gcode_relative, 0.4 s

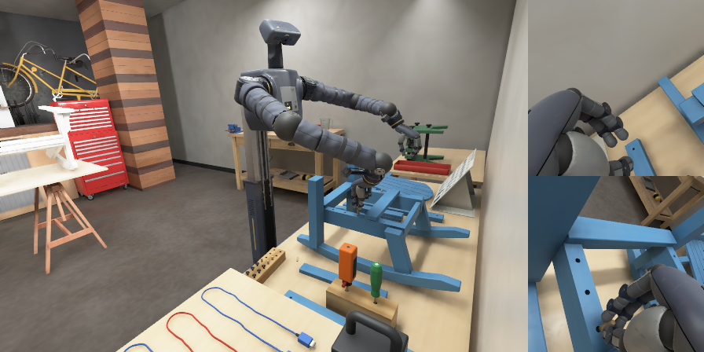R 509 -151 237, 0 0 -100, -69 72 0, 0, tips 15 39 124, 24 55 126, 6 52 125, -10 41 64, -21 39 58. L 583 264 357, 0 0 -100, -100 2 0, 17, tips 15 -31 124, 24 -62 125, 6 -63 125, -10 -40 66, -21 -39 60. Base. Camera 817 -1048 664, -62 73 -30, 77 63 -7

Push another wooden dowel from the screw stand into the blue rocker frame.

T1 G91 G1 X0.0 Y-0.2 Z-2.3
T2 G91 G1 X0.0 Y0.0 Z0.0 A0.0 B0.0 C0.0 S17.4
